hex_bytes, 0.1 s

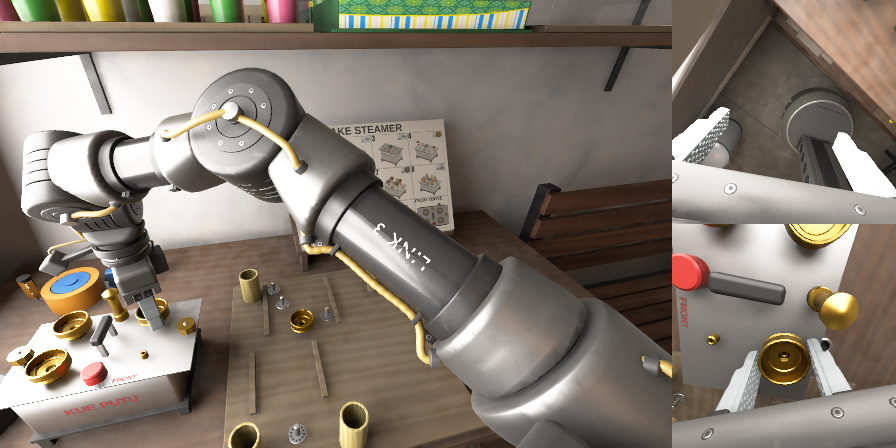R -312 405 372, 0 100 0, -61 0 79, 48. L -502 260 -57, 0 100 0, 76 0 65, 110. Base. Head -34 32. Camera 541, 0 53 85, 100 0 0

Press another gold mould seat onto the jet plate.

800800806800800800A6D800800800800800800000800800800800800
